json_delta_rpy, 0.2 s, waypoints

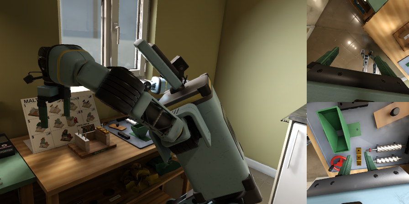R 393 -391 122, 0 1 -100, 90 -44 0, 38. L 506 351 338, 0 0 -100, 0 -100 0, 110. Base. Camera 32 977 627, 20 -94 -28, -97 -23 7

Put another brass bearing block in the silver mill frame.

{"right": {"position": {"x": -11.0, "y": -17.3, "z": -13.0}, "rotation": {"roll": -0.2, "pitch": 0.5, "yaw": -8.0}}, "left": {"position": {"x": 0.2, "y": 0.1, "z": -0.1}}, "base": {"forward": -0.1, "left": -0.1, "turn_left": 0.0}}
